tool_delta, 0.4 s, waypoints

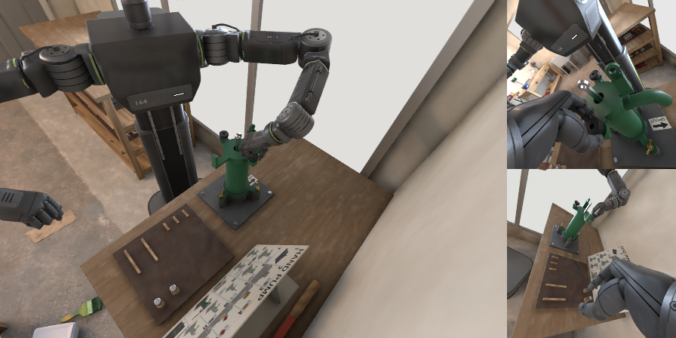R -412 510 255, 0 100 0, 98 0 21, 13, tips 13 21 105, 13 58 105, 5 36 62, -9 34 56, -18 32 50. L 41 549 507, 0 100 0, 96 0 -29, 22, tips 11 -22 104, 20 -56 105, 4 -57 105, -8 -35 47, -19 -35 43. Base. Camera 839, 6 77 64, 100 -7 0

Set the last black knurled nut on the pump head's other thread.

R500500500500500500499t500501499i500500500m500500500r500500500l500500500 L501499500500500500512t500507500i500493500m500492500r500501501l500500501 B500500500
